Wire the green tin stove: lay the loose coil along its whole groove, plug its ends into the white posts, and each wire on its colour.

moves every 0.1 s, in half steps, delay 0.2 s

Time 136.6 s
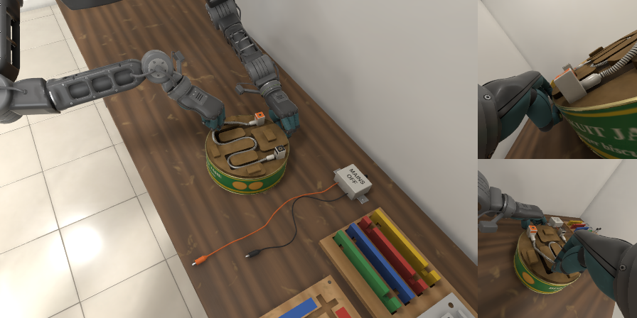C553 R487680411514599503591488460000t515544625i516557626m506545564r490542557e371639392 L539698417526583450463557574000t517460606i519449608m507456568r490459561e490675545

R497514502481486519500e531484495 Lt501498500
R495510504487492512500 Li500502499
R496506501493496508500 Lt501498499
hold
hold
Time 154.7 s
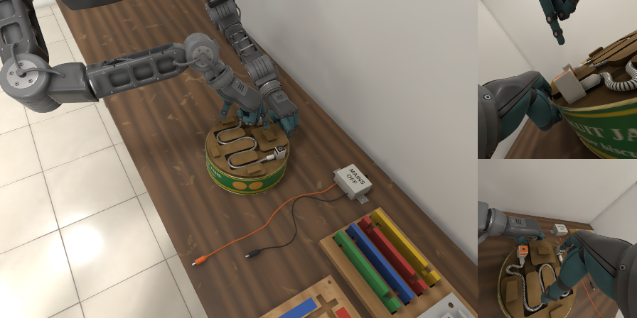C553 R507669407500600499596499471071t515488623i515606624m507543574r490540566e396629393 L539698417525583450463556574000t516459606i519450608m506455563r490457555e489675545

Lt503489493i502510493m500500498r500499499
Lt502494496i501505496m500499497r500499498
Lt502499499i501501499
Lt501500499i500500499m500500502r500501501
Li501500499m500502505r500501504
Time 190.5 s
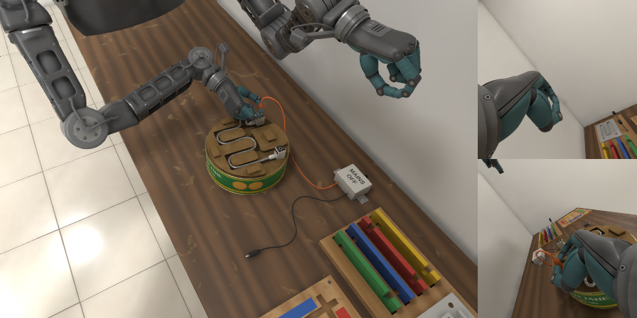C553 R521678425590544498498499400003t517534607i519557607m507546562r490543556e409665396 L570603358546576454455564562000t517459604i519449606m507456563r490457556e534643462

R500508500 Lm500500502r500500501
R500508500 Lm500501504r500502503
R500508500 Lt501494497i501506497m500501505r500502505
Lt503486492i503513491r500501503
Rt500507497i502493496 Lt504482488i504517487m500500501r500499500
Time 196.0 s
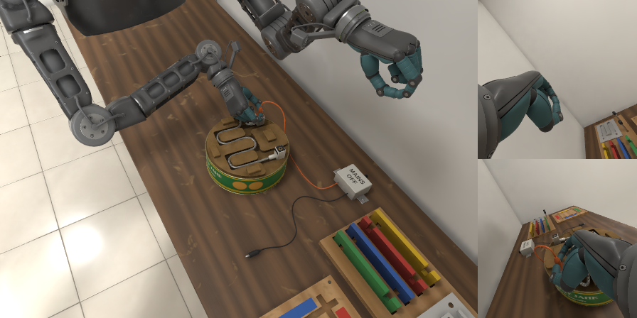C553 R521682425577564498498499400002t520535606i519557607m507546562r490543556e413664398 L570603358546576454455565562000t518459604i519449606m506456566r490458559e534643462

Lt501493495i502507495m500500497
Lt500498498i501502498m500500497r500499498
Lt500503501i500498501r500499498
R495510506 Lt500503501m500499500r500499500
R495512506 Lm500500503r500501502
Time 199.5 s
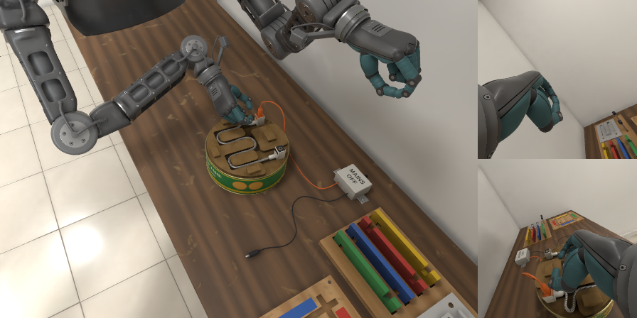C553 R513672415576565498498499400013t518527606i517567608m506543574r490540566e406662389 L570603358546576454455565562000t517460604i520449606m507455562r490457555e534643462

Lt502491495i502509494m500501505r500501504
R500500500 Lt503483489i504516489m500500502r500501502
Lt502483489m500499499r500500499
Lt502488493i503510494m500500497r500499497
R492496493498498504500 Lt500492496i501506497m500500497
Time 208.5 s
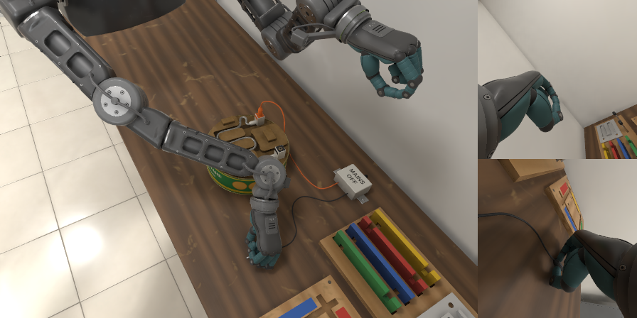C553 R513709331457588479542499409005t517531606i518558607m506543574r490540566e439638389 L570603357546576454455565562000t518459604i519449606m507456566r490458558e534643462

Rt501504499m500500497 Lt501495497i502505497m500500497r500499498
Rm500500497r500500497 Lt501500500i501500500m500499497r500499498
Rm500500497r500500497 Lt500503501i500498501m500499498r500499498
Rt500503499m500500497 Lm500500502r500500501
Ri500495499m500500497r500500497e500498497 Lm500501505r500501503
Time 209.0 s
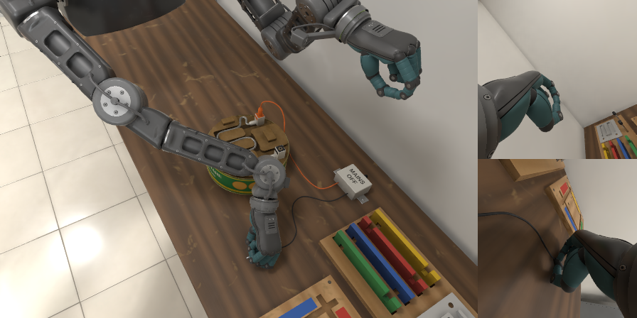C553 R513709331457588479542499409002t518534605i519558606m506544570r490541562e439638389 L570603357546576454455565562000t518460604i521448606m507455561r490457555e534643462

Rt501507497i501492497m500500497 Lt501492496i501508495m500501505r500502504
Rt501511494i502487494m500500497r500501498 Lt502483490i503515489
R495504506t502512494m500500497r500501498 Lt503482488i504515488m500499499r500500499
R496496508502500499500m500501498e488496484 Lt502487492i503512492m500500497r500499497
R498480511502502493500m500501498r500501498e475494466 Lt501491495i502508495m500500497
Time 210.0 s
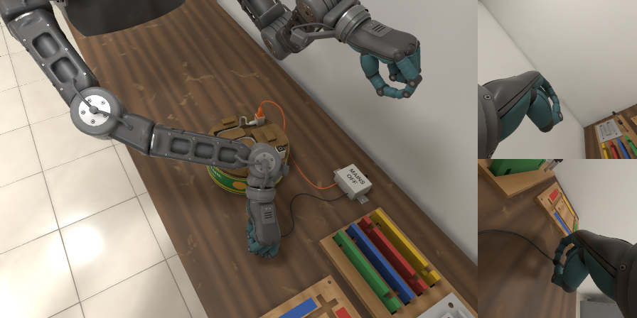C553 R513699334469593483539496408001t516535605i521557608m506545563r490543556e431638379 L570603358546576454455565562000t517460604i520448607m507455561r490457555e534643462

R508424568517518428500t502512493i502488492 Lt502491495i502509494m500501504r500502504
R512424573517518425500t501513493 Lt503484490i504515489m500500502r500500502
R513432575517518425500i499488492e433544507 Lt503483489i504515488m500499499r500499499
R511442576517516428500t502512494 Lt502488493i503511492m500500497r500499497
R513456575516514434500t503512494 Lt501492495i502507495m500500497
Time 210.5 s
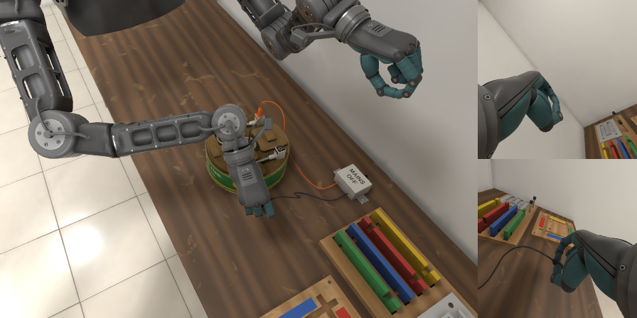C553 R518678352531595496520490403001t517535606i522557608m506545563r490543556e407648373 L570603358546576454455564562000t518459604i519449606m507456566r490458559e534643462

R515470574513512441500 Lt500497498i501503498m500500497r500499498
R518488571510512450500 Lt500502501i500498501m500499497r500499498
R517502570509510458500e486542545 Lt500503501m500499499r500499499
R515512568509508461500t501510495i502490494e489538546 Lm500500503r500501502
R515512564507508462500t500506497i501494496m500501499e491536549 Lt501496497i501504497m500501505r500502504
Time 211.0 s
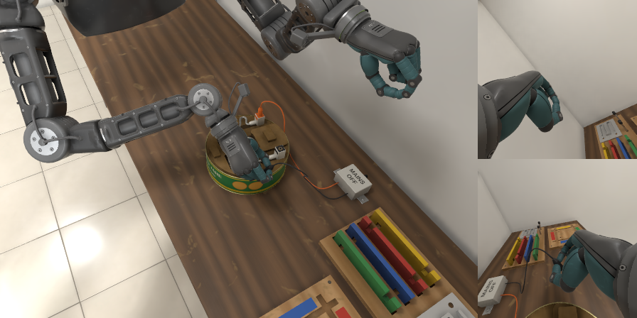C553 R523670371572569499505494400001t519534606i519556607m506545563r490543556e399660383 L570603358546576454455564562000t517461605i519448607m507455561r490456555e534643462

R514512559508508467500t500505498i501495497e494532549 Lt502487492i503511491
R512510550507506472500 Lt503482488i504516487m500500501r500500501
R508508534503504480500 Lt502486491i503513491m500500497r500499498
R505504521502502489500 Lt502491495i503509495
R502502509501502494500 Lt501496497i502504497m500500497r500499498
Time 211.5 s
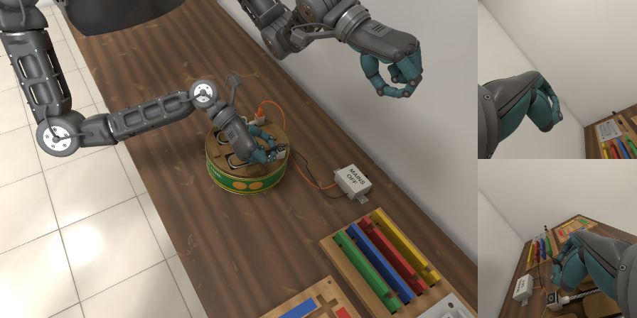C553 R527672384587549498499499400002t519534606i519557607m506546562r490543556e398666392 L570603358546576454455564562000t517459603i520449606m507456566r490458558e534643462

Lt501500500i501500500m500499497r500499498
Lt500503501i500497501m500499498r500499498
Lm500500502r500500501
Lt500501500i500499500m500501504r500502503
Lt501492496i501508495m500501505r500502504
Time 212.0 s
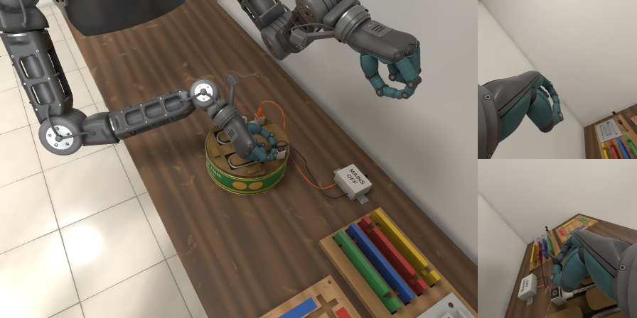C553 R527672385589545497497499400002t519534606i519557607m506546562r490543556e397668395 L570603358546576454455564562000t518461604i520447607m507455561r490456555e534643462

R501500502 Lt502484490i503515489r500501502
R505502506499500498500 Lt503483489i503516489m500500499r500499499
R509504513496500495500 Lt502488493i502511493m500500497r500499497
R515508524493500490500 Lt502493496i502507496
R521512532491500487500 Lt501498499i501502499m500500497r500499498
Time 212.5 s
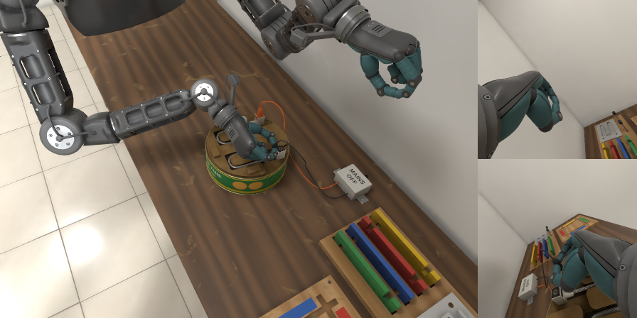C553 R528673387590544497498498400002t519534606i519557607m506546562r490543556e398668396 L570603358546576454455565562000t517459604i520449606m507456564r490457557e534643462

R523516535491500487500t499505498m500499501 Lt500503501i500498501m500499497r500499498
R520516530492500489500e516504515 Li500497501m500499500r500499500
R511516519e510502507 Lm500500503r500501502
R507510510498500497500 Lt501496498i501504498m500501505r500502504
R504506505 Lt503487493i503512492
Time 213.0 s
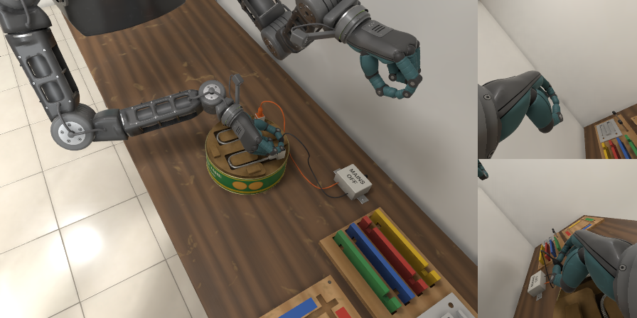C553 R533676393593536494497492400002t518534606i519557607m506545563r490543556e401670401 L570603358546576454455564562000t517462604i520447607m507455562r490456555e534643462

Lt504481488i504517487m500500501r500500501
Lt503486491i503513491m500500497r500499498
R499500498 Lt502490494i503509494
Lt501495497i501505497m500500497r500499498
Lt501500500i501500500m500499497r500499498
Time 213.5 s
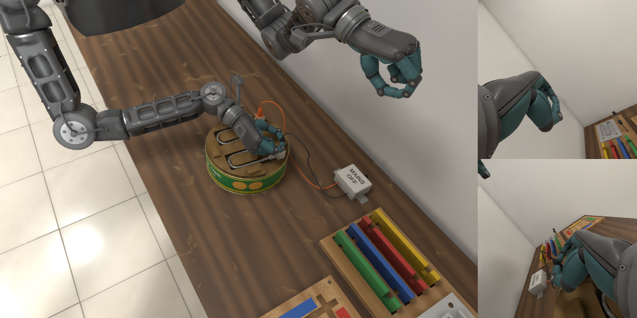C553 R533677394594535494497491400002t518534606i519557607m506545563r490543556e402670401 L570603358546576454455565562000t517459604i519449606m507456564r490457557e534643462

Lt500503501i500498501m500499498r500499498
R500502500 Li500498501m500499502r500501501
R500504500 Lm499500504r500502503
R500508500 Lt501495498i501504498m499501505r500502505
R500508500 Lt502487493i502512492r500501503
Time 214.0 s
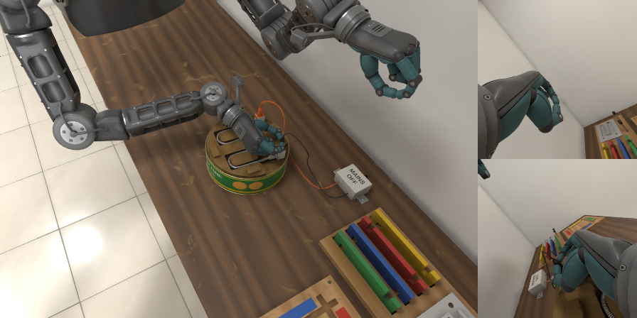C553 R533677394594535494497491400002t518534606i519557607m506545563r490543556e402670401 L570603358546576454455565562000t517462605i520447607m507455562r490457555e534643462

R498508501 Lt503481488i504517487m500500501r500499500
R498508501 Lt503486491i503513490m500500497r500499497
Lt502491494i502509494
R500504500i501494496 Lt502495497i502505497m500500497r500499498
Rt500507497i502492496 Lt501500500i501500500m500499497r500499498
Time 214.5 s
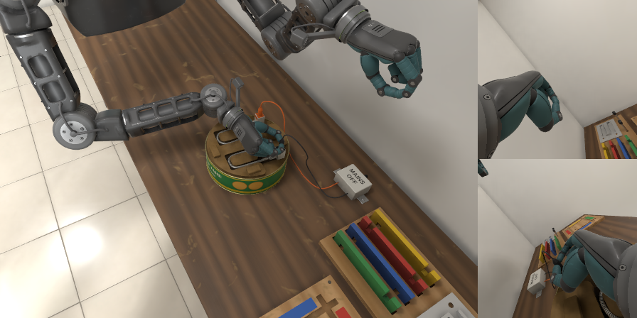C553 R533679394594535494497491400002t518534606i519557607m506545563r490543556e401671402 L570603358546576454455565562000t517459604i519449606m506456564r490457557e534643462

Rt500508496i502491495 Lt500503501i500497501r500499498
Rt500510495i502490494 Li498497501m500500501r500500501
Rt500511494i502489493 Lt500501500i499499500m500501504r500501503
Rt500513493i502488492 Lt501492495i500509494m500501505r500502504
R500502500500500507500 Lt503484490i503516489
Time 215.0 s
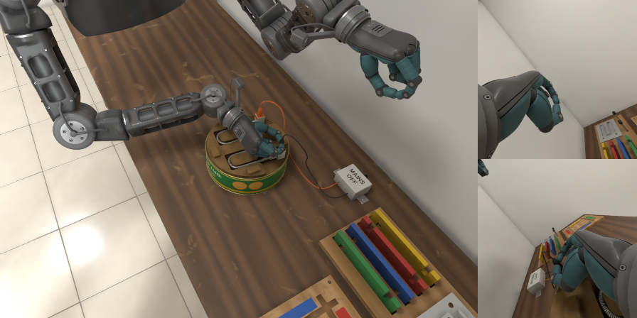C553 R533679394594535494497491400002t518534606i519557607m506545563r490543556e402671402 L570603358546576454455565562000t517462605i520447607m506455562r490457556e534643462

R498502501499500516500 Lt503483489i502515489m500499500r500500499
R498500501501502524500 Lt502488493i500510494m500500497r500499497
R498500501500504530500 Lt502493496i501506496m500500497
R498500501501502532500 Lt502498499i501502499m500500497r500499498
R497500502500502530500 Lt501503501i500497501m500499497r500499498
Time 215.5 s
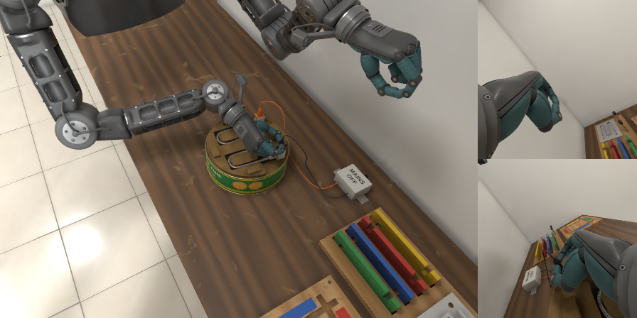C553 R533679394587548493497491400002t518534606i519557607m506545563r490543556e404670402 L570603358546576454455565562000t516459604i520450606m506456563r490457556e534643462

R497502502501502524500 Lm500499500r500499500
R497502502500502517500 Li500498501m500500503r500501502
Lt501496498i501504498m500501505r500502504
R496502501 Lt502487493i503512492
Lt503481488i504517487m500500501r500500501
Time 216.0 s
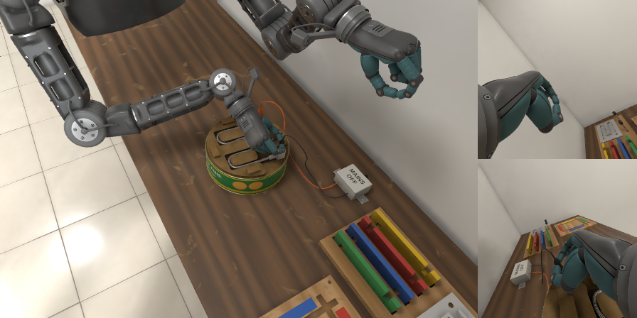C553 R533680394577563492497491400002t518534607i519557607m506545563r490543556e409669402 L570603358546576454455565562000t517462605i520447607m506455564r490457556e534643462

Lt502486491i503513490m500500497r500499498
Lt502490494i503509494
Lt501495497i502505497m500500497r500499498
Ri503487491 Lt501500500i501501500m500499497r500499498
R496504501t501520487i504481486e500498493 Lt500503501i500498501m500499498r500499498
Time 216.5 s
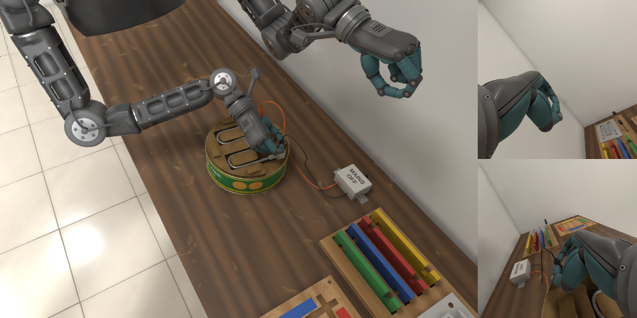C553 R533680394577563492497491400002t518534607i519557607m506545563r490543556e409669402 L570603358546576454455565562000t517459604i519449606m506456563r490457556e534643462

R496508501t501522486i505480485 Lm500500502r500500501
R494510502t501523485i505478484 Lm500501504r500501503
R492514503 Lt501495498i501505497m500501505r500502505
R492516503 Lt502487493i502512492
R492516506 Lt503481488i503517487m500500501r500500501
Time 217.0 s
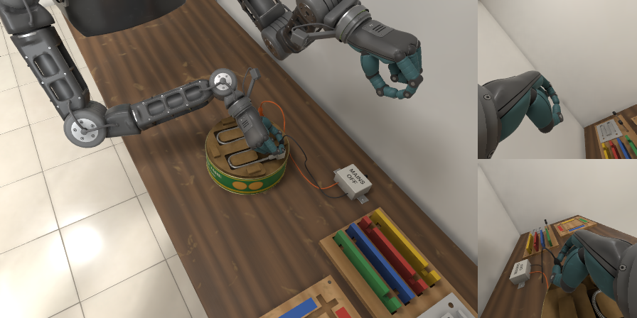C553 R533680394577563492497491400002t519534607i519557607m506545563r490543556e409668402 L570603358546576454455565562000t517462605i520447607m506456564r490457557e534643462

Lt502485490i502514490m500500497r500499497
R492510503 Lt502490494i502509494r500499497
R491506502 Lt502495497i502505497
R494504502 Lt501500500i501500500m500499497r500499498
R496502501 Lt500503501i499497501m500499498r500499498
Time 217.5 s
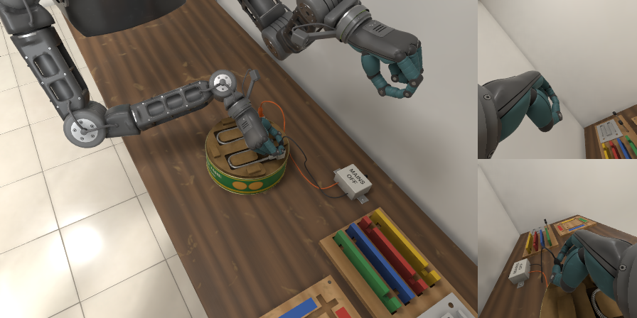C553 R532681394577563492497491400002t519534607i519557608m506545563r490543556e409669402 L570603357546576454455565562000t517459604i520449606m506456563r490457557e534643462

Lm500499501r500500501
Lt500501500i499499500m500501504r500501503
Lt501492495i501509495m500501505r500502504
Lt502484490i503516489m500500503r500501502
Lt503483489i504516489m500499499r500500499
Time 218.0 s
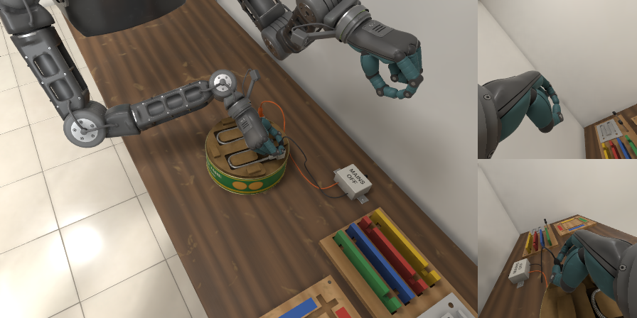C553 R532681394577563492497491400002t519534607i519557608m506545563r490543556e409669402 L570603358546576454455565562000t517461605i520447607m506456564r490457557e534643462

Lt502488493i503511493m500500497r500499497
R496504501 Lt501493496i502507496m500500497
R494508502 Lt500498498i501502498m500500497r500499498
R494512502 Lt500503501i500497501m500499497r500499498
R492514503 Lm500499500r500499500
R492516503 Li500498501m500500503r500501502
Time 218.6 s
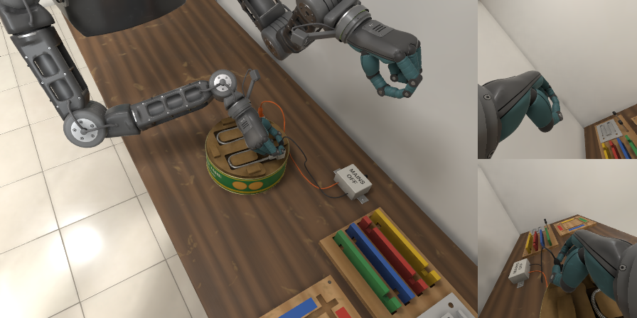C553 R532681394577563492497491400002t519534607i519557608m506545563r490543556e409669402 L570603358546576454455565562000t517460604i519449606m506455563r490457556e534643462

R491516504 Lt501495498i501504498m500501505r500502504
R492514503 Lt502487493i503512492
R494512502 Lt503481488i504517487m500500501r500500501
R494510502 Lt502486491i503513490m500500497r500499498
Lt502491494i503509494
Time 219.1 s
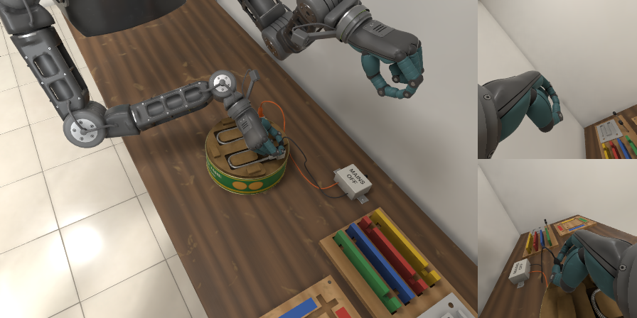C553 R532681394577563492497491400002t519534607i519557608m506545563r490543556e408669402 L570603357546576454455565562000t517459604i519449606m506456566r490458558e534643462

R496510501 Lt501495497i502505497m500500497r500499498
Lt501500500i501501500m500499497r500499498
Lt500503501i500498501m500499498r500499498
Lm500500502r500501501
Rt500521486i504480485 Lm500501504r500502503
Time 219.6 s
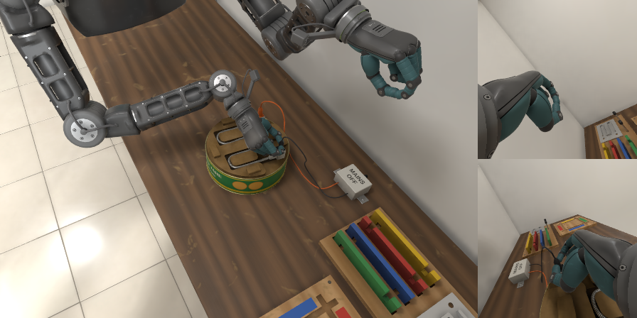C553 R532681394577563492497491400002t519534607i519557608m506545563r490543556e408669402 L570603358546576454455565562000t518459604i522449606m506455562r490457556e534643462

R496508501t499510494i502490494 Lt501495498i501505497m500501505r500502504
R496506501t500499500i500500501 Lt502487493i503512492
R498504501t500497500i499502500 Lt503482488i503517487m500500501r500499500
R500500500t500495501i499505500 Lt503485490i503514490m500500497r500499498
R497496500t499492500i499509499m500499504r500499503 Lt502489493i503510493
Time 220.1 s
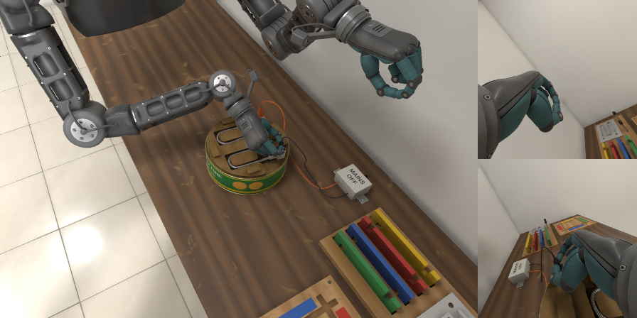C553 R532681394577563492497491400002t520534607i520557608m506545563r490543556e408669402 L570603358546576454455565562000t518460604i520449606m506456566r490458559e534643462

R492490499t498496500i498508500m500500506r500499505 Lt501495497i501505497r500499498
R484488495t498499499i499505500m500500506r500499505 Lt501500500i501500500m500499497r500499498
R476486491i499501500m500500506r500499506 Lt500503501i500497501m500499498r500499498
R473480480m500499505r500499505e477496479 Lm500500501r500500501
R474472472m500499504r500499504e478494474 Lt500501500i500499500m500501504r500501503
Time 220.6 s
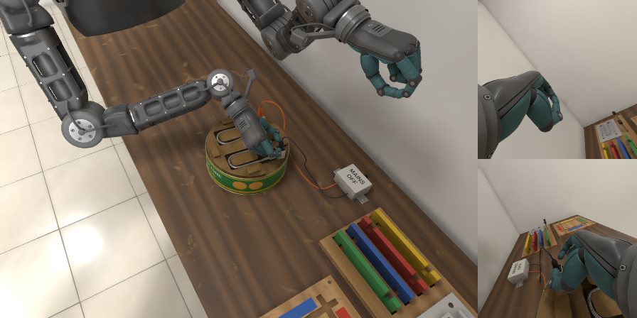C553 R530680394577563492497491400014t518527607i517566608m506544568r490542560e407669402 L570603358546576454455565562000t517459604i520449606m506456562r490457556e534643462

R481468464m500500502e485492473 Lt501491495i501509495m500501505r500502504
R488468464 Lt503483490i504515489m500500503r500501502
R493474470 Lt503483489i503516488m500499499r500500499
R496482478 Lt503488493i502511493m500500497r500499497
R499492488 Lt502493496i502507496m500500497
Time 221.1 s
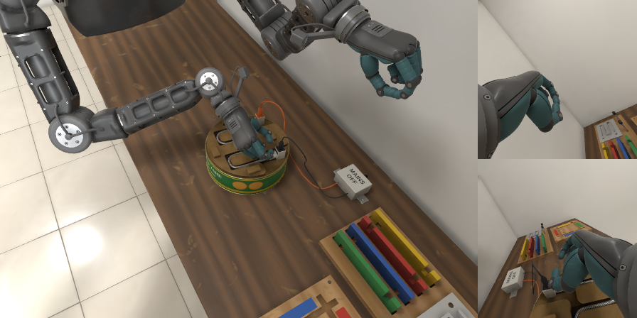C553 R525673387577563492497491400013t518527606i517566608m506543574r490540566e402668396 L570603358546576454455565562000t517459604i521449606m506456566r490458559e534643462

Lt501498499i501502499m500500497r500499498
Lt501503501i501498501m500499497r500499498
Li501497501m500499500r500499500
Li500498501m500500503r500501502
Lt501496498i501504498m500501505r500502504
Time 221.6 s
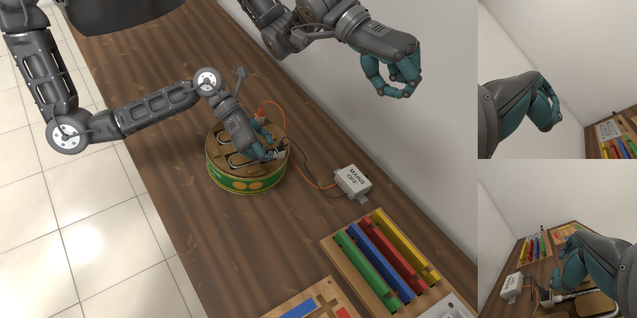C553 R524671384577563492497491400013t518527606i517566608m506543574r490540566e402667395 L570603358546576454455565562000t517460604i520449606m507455561r490457555e534643462

Rt500498500i500502500 Lt502488494i502511493m500501504
R498494497t498486503i498514503 Lt501494501i500506501m500501503r500501503
R497484492t497483511i497522515 Lt501518518i497483517m500501505r500501505
R497468482t498477517i498533516 Lt498546520i496450518m500500505r500501506
R497452475t499473513i500526510 Lt497550513i496448511m500500506r500501505
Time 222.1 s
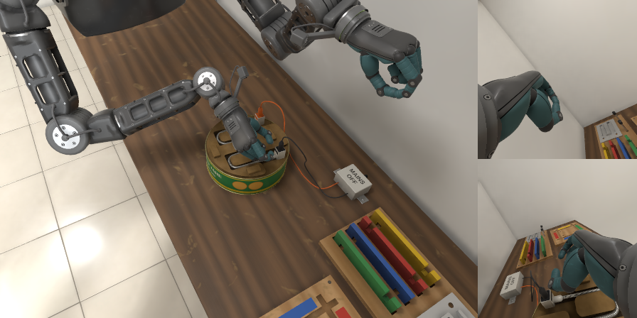C553 R524670384577563492497491400025t517520609i516575610m506544574r490540566e402667394 L570603358546576454455564562000t517460606i520449609m507456567r490458559e534643462

R493434468t500478505e507480472 Lt499532503i498466500m500500504r500501503
R492424462e509476466 Lt499516497i500487497
R491418457e512474466 Li500496499
R489418458e515476469 Lt499503499
R490414460e516472471
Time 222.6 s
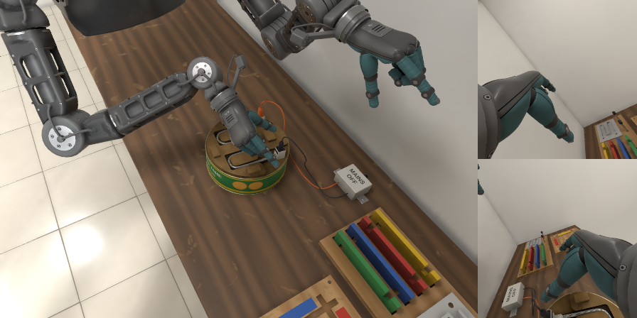C553 R522655376577563492497491400071t515488623i515604624m506544574r490540566e404662388 L570603358546576454455565562070t516511623i516394624m507457574r490460566e534643462

R491416457e517470470 Lt500499500i500501500
R492422462
R492434466
R495450476
R497466485
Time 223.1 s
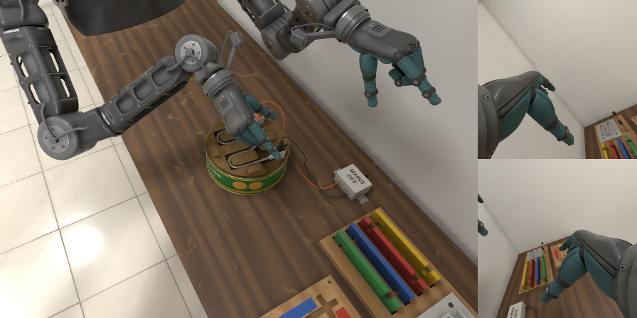C553 R520636367577563492497491400071t515488623i515604624m506544574r490540566e407657382 L570603358546576454455565562071t515512623i516395624m507457574r490460566e534643462

R498484491
R499494496
hold
hold
hold
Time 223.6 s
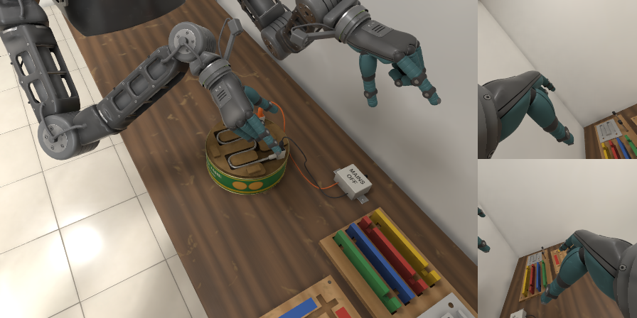C553 R519628363577563492497491400071t515488623i515604624m506544574r490540566e409654380 L570603358546576454455565562071t515512623i516394623m507457574r490460566e534643462

hold
hold
hold
hold
hold
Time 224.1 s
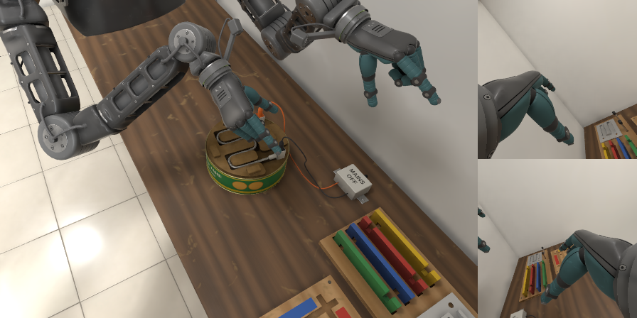C553 R519628363577563492497491400071t515488623i515604624m506544574r490540566e409654380 L570603358546576454455565562071t515512623i516394623m507457574r490460566e534643462

hold
